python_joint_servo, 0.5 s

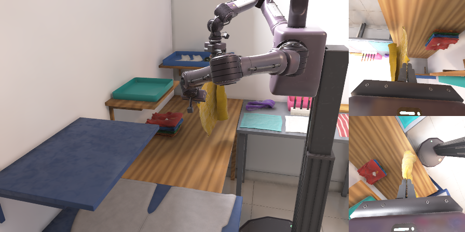R joints 149 39 -133 117 -71 38 96, 426 -197 1250, -1 0 -100, -88 47 0, 2. L joints 95 49 -113 107 -23 25 64, 473 11 1117, -1 -81 -59, 100 -3 2, 2. Torso joints 881. Base. Camera 166 1374 1624, 28 -88 -39, -96 -29 -3
right.servo_j([2.595, 0.673, -2.313, 2.037, -1.231, 0.663, 1.675])
right.gripper.move(0.002)
left.servo_j([1.651, 0.859, -1.977, 1.861, -0.397, 0.436, 1.119])
left.gripper.move(0.002)
torso.move(0.881)
base.move(0.000, 0.000, 0.000)

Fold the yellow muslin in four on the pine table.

right.servo_j([2.586, 0.685, -2.299, 2.069, -1.228, 0.648, 1.450])
right.gripper.move(0.000)
left.servo_j([1.774, 0.856, -1.983, 1.885, -0.541, 0.443, 1.137])
left.gripper.move(0.005)
